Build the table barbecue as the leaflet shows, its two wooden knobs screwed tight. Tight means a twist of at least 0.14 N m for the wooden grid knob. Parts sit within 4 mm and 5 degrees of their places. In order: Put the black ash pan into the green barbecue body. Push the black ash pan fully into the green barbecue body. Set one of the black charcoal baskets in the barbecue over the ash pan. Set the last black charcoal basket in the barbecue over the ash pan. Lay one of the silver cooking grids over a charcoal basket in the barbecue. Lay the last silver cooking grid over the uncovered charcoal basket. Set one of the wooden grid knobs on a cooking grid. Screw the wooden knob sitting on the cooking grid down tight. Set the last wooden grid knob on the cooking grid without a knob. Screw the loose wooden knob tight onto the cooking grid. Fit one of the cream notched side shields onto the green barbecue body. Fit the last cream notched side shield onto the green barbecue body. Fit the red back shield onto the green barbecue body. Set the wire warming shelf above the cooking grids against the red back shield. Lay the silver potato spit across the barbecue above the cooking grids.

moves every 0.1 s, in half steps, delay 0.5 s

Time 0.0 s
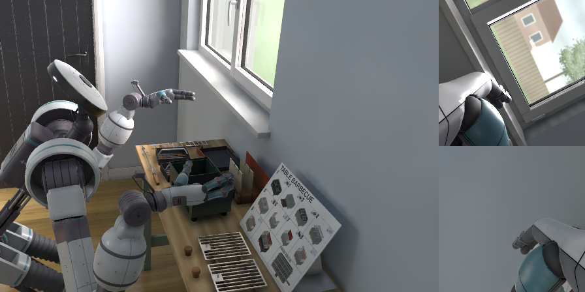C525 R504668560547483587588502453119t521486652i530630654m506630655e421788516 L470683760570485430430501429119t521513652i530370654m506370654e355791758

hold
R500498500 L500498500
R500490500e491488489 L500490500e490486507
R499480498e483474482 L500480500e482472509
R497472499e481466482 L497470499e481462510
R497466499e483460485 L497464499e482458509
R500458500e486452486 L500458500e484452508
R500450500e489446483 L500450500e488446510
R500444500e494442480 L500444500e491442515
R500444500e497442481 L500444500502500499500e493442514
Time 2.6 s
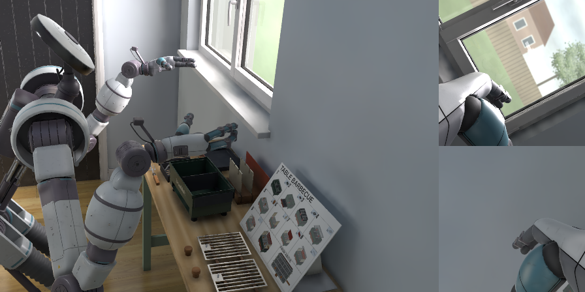C525 R503627560546482587588501453119t521486652i530630654m506630655e415744506 L469641759570485430430502429119t521513652i530370654m506370654e348746765

R499456498e492454503 L500456500e496452493
R500456500e491454504 L498454501e494450494
R500456500e489454502 L498456501e493450493
R500456500e489452502 L500456500e493450493
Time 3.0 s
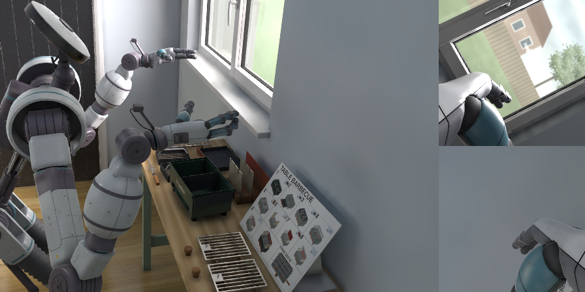C525 R503617560546482587589501454119t521486652i530630654m506630655e415735506 L469631759570484430430502429119t521513652i530370654m506370654e347736765

R500456500e488452500 L500458500e492450491
R500458500e487452502 L500458500e492450491
R501464502e482456502 L500466500e488452489
R503474501e477464505 L503476501e485458484
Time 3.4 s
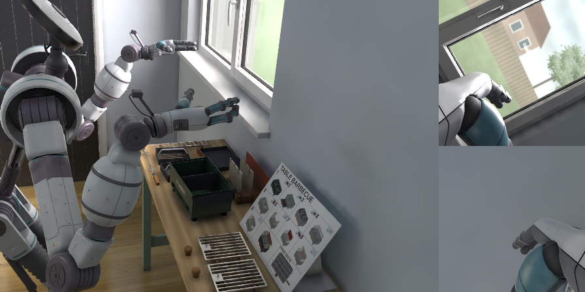C525 R503608560546481587589501454119t521486652i530630654m506630655e414725506 L468622759570484430430502429119t521513652i530370654m506370654e346726764

R504486502e479472502 L504486502501500502500e487468487
R506496501499502503500e484480494 L506498501e489480495
R508506502e490490488 L506510501501500504500
R503500501498500501500e499494491 L501502502499498503500
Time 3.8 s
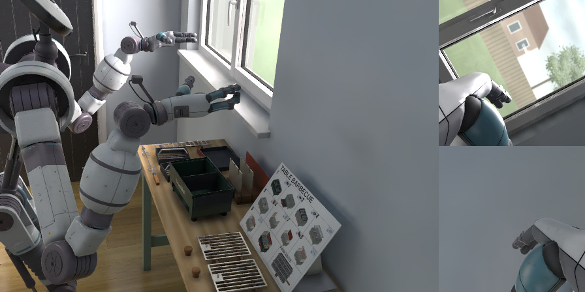C525 R503598560546481587589501454119t521486652i530630654m506630655e411715507 L468612759570484430430502429119t521513652i530370654m506370654e345716762

Re502496496
R497494499500500500500
hold
L500496500 B498500502
